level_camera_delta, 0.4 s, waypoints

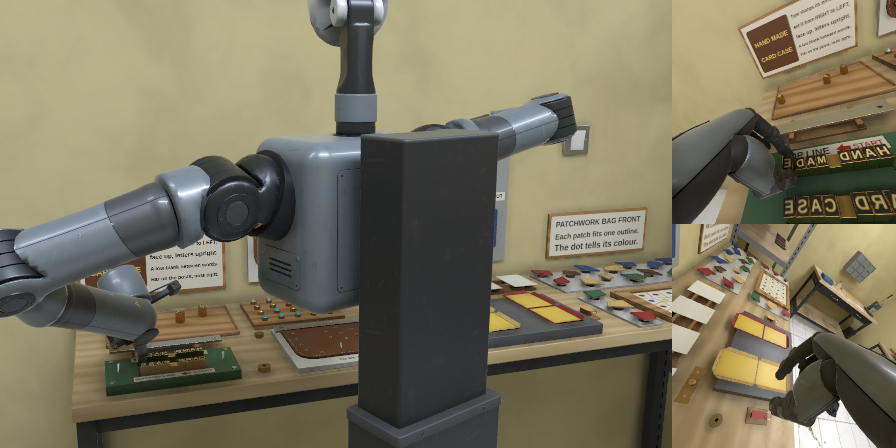R 221 355 1588, 0 100 1, 100 1 -3, 12, tips 16 26 123, 25 66 125, 6 44 75, -13 40 67. L -383 533 1308, 16 96 24, 62 10 -78, 5, tips 16 -31 124, 25 -59 125, 6 -45 63, -14 -43 56. Base. Camera 578, 0 21 98, 100 0 0

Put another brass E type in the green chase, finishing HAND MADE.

R500500500500500500501t500500500i500501500m500500500r500500500 L500504499497499499495t503489497i499511496m500500500r500500500
